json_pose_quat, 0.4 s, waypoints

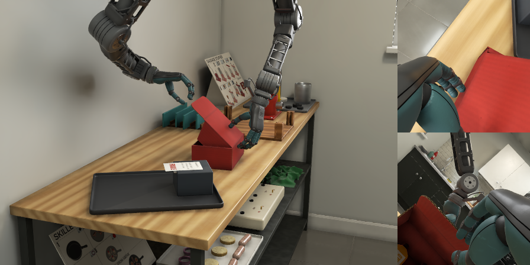R -163 20 225, 55 15 -82, 64 56 53, 18, tips 15 30 124, 21 63 125, 4 63 125, -12 64 121. L -1 115 98, -70 -23 -67, -71 28 65, 76, tips 15 -1 124, 21 -92 125, 4 -92 125, -13 -93 122. Base. Camera 1115 -1362 589, -64 73 -25, 75 66 1
{"right": {"position": [-0.163, 0.020, 0.225], "rotation": [0.225, 0.425, 0.854, 0.199], "gripper": 0.018, "thumb": [0.015, 0.030, 0.124], "index": [0.021, 0.063, 0.125], "middle": [0.004, 0.063, 0.125], "ring": [-0.012, 0.064, 0.121]}, "left": {"position": [-0.001, 0.115, 0.098], "rotation": [0.378, 0.580, -0.707, -0.147], "gripper": 0.076, "thumb": [0.015, -0.001, 0.124], "index": [0.021, -0.092, 0.125], "middle": [0.004, -0.092, 0.125], "ring": [-0.013, -0.093, 0.122]}, "base": [0.000, 0.000, 0.000]}

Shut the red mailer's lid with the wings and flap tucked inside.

{"right": {"position": [-0.143, 0.035, 0.243], "rotation": [0.162, 0.513, 0.813, 0.225], "ring": [-0.012, 0.064, 0.122]}, "left": {"position": [-0.001, 0.115, 0.097], "thumb": [0.016, -0.001, 0.124]}}
